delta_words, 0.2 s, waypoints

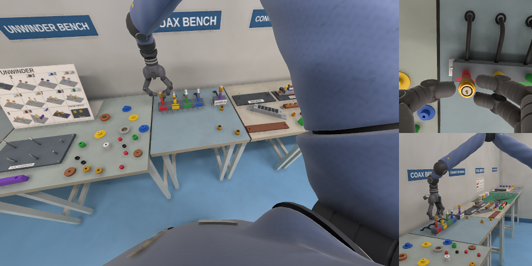R -230 456 673, 1 100 -1, 98 -1 19, 27, tips 0 -26 159, 15 24 160, -15 24 160. Base. Camera 563, 0 77 64, 100 0 0

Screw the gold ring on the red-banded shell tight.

R left 1 down 1 near 1 ccw 26 tipleft 1 close 1t500499500i500499500m500500500 B500500500
